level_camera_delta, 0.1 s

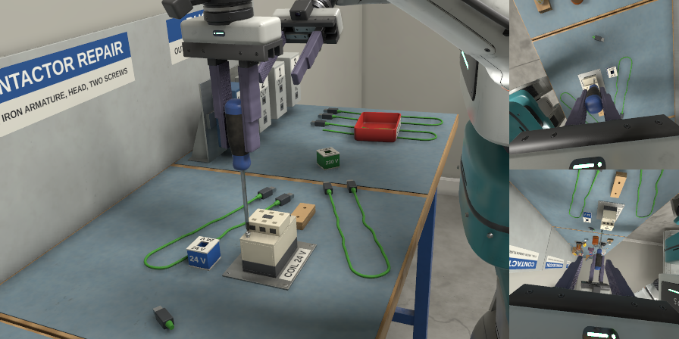R 25 219 904, -40 42 -81, 90 0 -44, 55. L -40 260 706, 0 100 0, -84 0 54, 29. Base. Camera 478, -3 40 92, 100 7 0

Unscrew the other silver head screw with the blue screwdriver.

R500500500500500500500 L500499500500556501471
